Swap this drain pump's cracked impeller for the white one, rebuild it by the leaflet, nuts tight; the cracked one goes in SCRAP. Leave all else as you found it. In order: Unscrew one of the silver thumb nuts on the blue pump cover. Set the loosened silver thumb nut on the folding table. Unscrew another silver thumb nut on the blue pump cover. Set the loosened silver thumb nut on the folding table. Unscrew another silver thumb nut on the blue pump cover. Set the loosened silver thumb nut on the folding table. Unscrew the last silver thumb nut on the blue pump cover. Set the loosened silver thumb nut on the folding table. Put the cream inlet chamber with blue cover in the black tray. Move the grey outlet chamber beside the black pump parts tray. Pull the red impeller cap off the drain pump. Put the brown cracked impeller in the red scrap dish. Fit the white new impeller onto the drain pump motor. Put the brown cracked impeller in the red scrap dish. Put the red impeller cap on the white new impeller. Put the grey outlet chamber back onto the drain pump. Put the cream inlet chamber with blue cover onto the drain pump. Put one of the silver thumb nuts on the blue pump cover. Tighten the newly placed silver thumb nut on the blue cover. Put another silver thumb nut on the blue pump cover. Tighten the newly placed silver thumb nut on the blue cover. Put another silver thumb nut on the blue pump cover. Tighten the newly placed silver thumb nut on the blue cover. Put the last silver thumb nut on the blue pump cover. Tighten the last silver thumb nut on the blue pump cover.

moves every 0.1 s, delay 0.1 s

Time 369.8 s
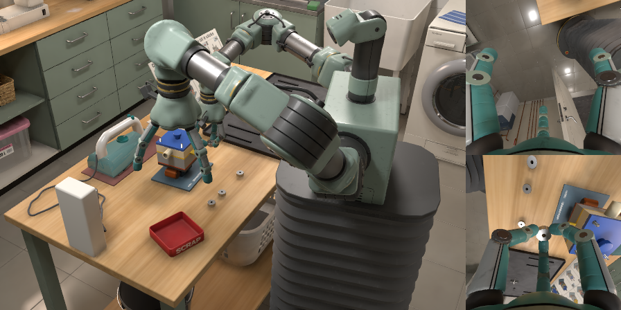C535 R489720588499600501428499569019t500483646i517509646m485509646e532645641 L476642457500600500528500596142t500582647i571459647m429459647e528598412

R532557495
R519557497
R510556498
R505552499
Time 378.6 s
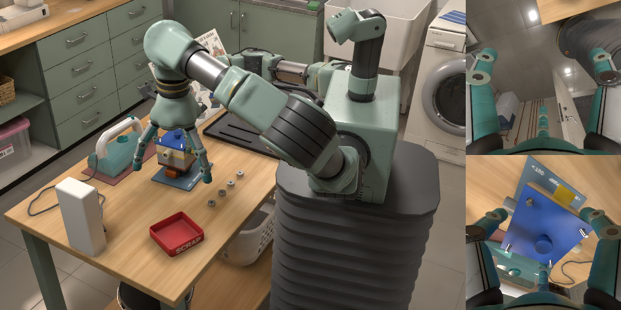C535 R457728606500600500457500410119t500433647i561534647m442533646e523673633 L476642457500600500528500596142t500582647i571459647m429459647e528598411

Rt500503500
hold
Rt500502500
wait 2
Rt500499500i496498501m504497501
Rt500511500i481489502m519489501
Rt500524499i465480499m535479497
Rt500534496i453473493m547474491
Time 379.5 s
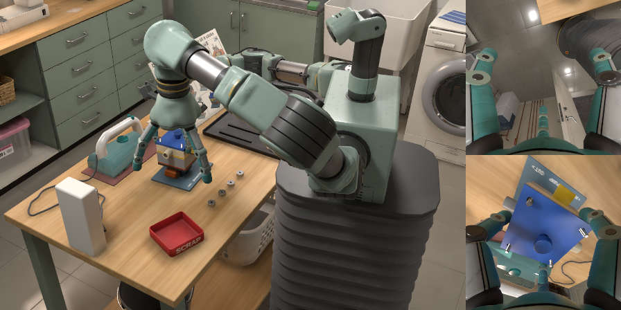C535 R457728606500600500457500410111t500441647i559533647m444531647e523673633 L476642457500600500528500596142t500582647i571459647m429459647e528598411

Ri453475493
hold
Rm547476490
hold
Rm547477490
hold
R502499500
Ri453477492
R502496500
R502493500
R502487500
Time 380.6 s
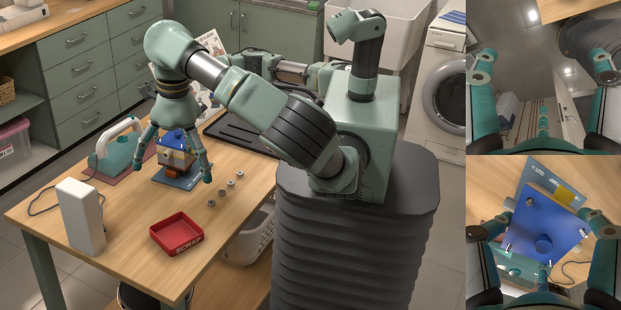C535 R458728606500600500457500410108t500442647i558531647m445530647e523673633 L476642457500600500528500596142t500582647i571459647m429459647e528598411

R501480500
R501474500
R501470500
R502469500
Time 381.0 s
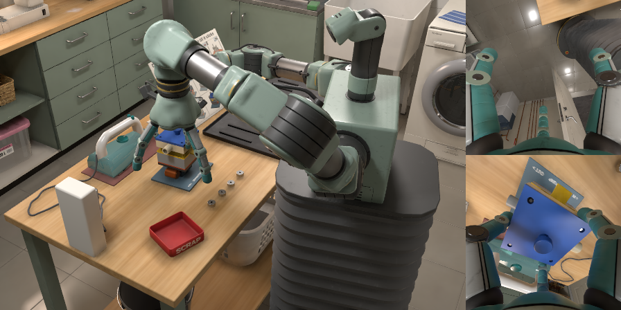C535 R457723606500600500457500410108t500442647i558531647m445530647e522670633 L476642457500600500528500596142t500582647i571459647m429459647e528598411

R502471501i452478492m548478490
R502477501
R501483501
R501490500
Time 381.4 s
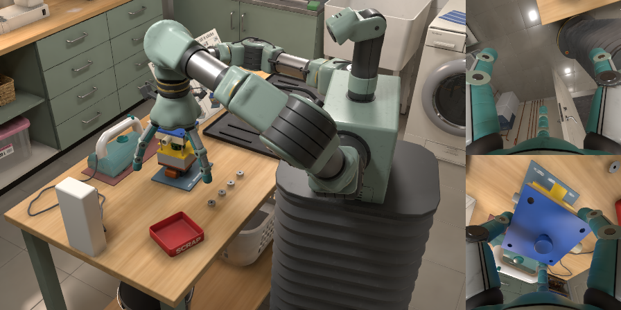C535 R458715606500600500457500410108t500443647i558532647m445530647e522665634 L476642457500600500528500596142t500582647i571459647m429459647e528598411

hold
hold
R502497500
hold
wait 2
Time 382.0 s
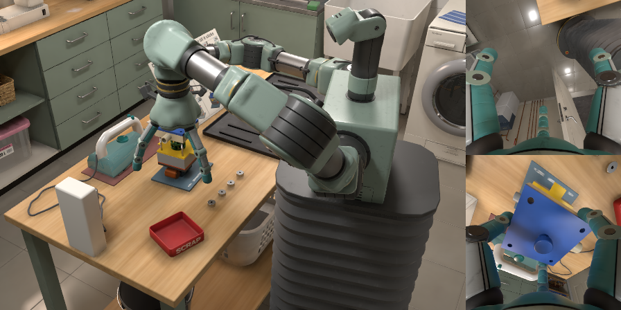C535 R457713606500600500457500410108t500443647i558532647m445530647e522663633 L476642457500600500528500596142t500582647i571459647m429459647e528598411

R506494503
R513491506i451479492m548478490
R525489512
R538490518
R551493525
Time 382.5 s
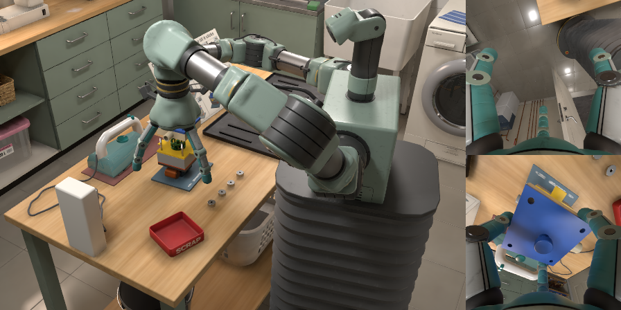C535 R460712607500600500456500410108t500443647i558532647m445530647e524662636 L476642457500600500528500596142t500582647i571459647m429459647e528598411

R562495530e549507540
R568497533
R570498534
R571498534t500529496m549479490
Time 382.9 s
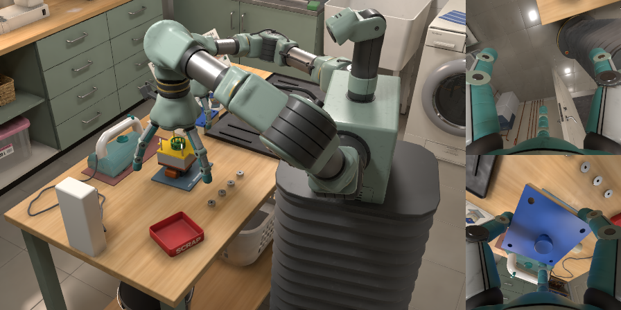C535 R477710615500600500456500410108t500443647i558532647m445530647e538664648 L476642457500600500528500596142t500582647i571459647m429459647e528598411

R571499533
R571503533
R571508533
R571518534
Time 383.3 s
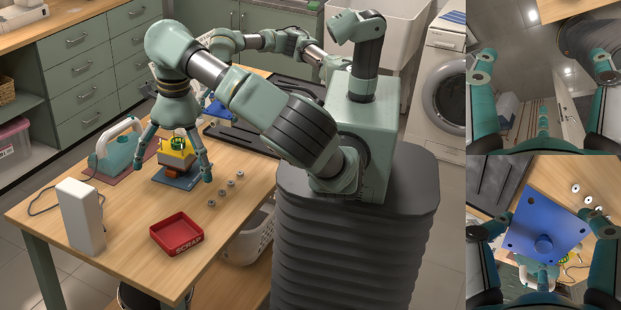C535 R498711626500600500457500410108t500443647i558532647m445530647e559665659 L476642458500600500528500596142t500582647i571459647m429459647e528598411

R571528533
R571539534
R571547533
R568552531
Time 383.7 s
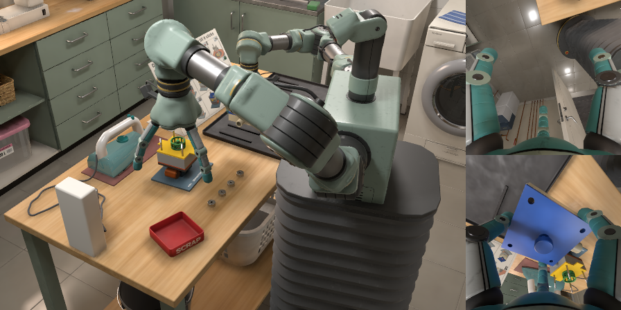C535 R519718636500600500457500410108t500443647i558532647m445530647e584667664 L476642458500600500528500596142t500582647i571459647m429459647e528598411

R562554528
R551555523
R539554517
R525550510t500528496i450478492m550479490
